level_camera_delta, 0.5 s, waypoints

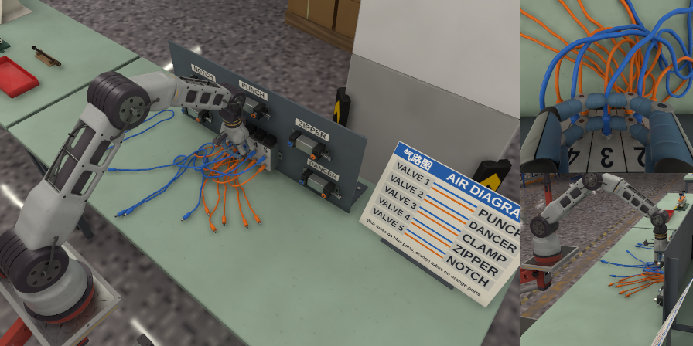R -98 997 990, 4 100 5, -76 0 65, 0, tips 18 -7 129, 18 8 129, -18 10 131, -18 -11 131. Base. Camera 1089, -2 74 67, 100 2 0

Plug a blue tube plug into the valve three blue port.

R499500499500500500517t500491502i500510502m500505500r500496500 B500500500
